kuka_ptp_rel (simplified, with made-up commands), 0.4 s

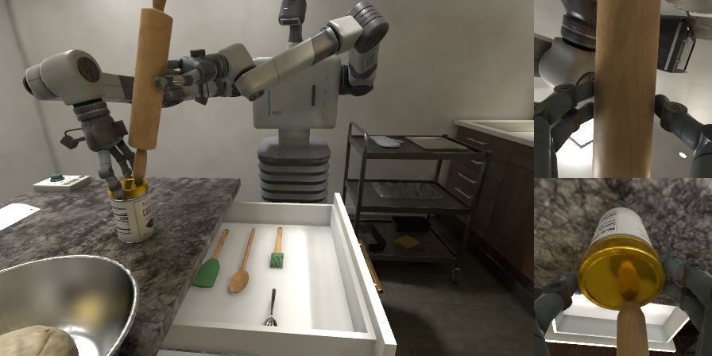R joints 90 31 -64 27 -101 101 -20, 707 -372 275, -6 21 -98, -97 -26 0, 78, tips 0 -50 145, 12 45 147, -12 45 146. L joints 123 -7 -124 78 13 -34 46, 677 -289 495, 80 -59 -14, 56 81 -18, 49, tips 0 35 145, 12 -32 146, -12 -31 146. Torso joints 288. Camera 1236 -2 493, -93 -10 -35, -10 100 -1

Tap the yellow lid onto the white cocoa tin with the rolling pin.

R: PTP_REL {A1 -0.04, A2 -0.16, A3 -0.01, A4 -0.40, A5 -0.02, A6 -0.10, A7 -0.23}
R: GRIP(61.9)
R: SET_thumb({thumb_x 0.0, thumb_y 19.8, thumb_z -4.3})
R: SET_index({index_x 0.0, index_y -14.5, index_z -3.2})
R: SET_middle({middle_x 0.0, middle_y -14.6, middle_z -2.3})
L: PTP_REL {A1 -3.61, A2 -1.81, A3 -0.78, A4 -2.62, A5 -3.07, A6 -0.67, A7 1.56}
L: GRIP(34.0)
